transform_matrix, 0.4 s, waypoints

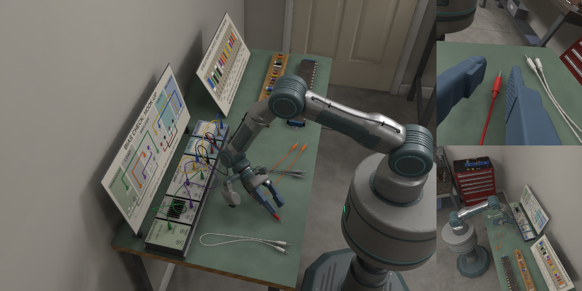R 414 132 45, -77 48 -41, 47 87 15, 32. Base. Camera 252 995 1328, 26 -63 -73, -94 -33 -5
matrix: -0.427 0.466 -0.775 0.414 0.076 0.873 0.483 0.132 0.901 0.147 -0.408 0.045; gripper: 0.032
base: 0.000 0.000 0.000

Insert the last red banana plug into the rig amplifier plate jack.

matrix: -0.421 0.471 -0.775 0.414 0.073 0.870 0.488 0.133 0.904 0.149 -0.401 0.041
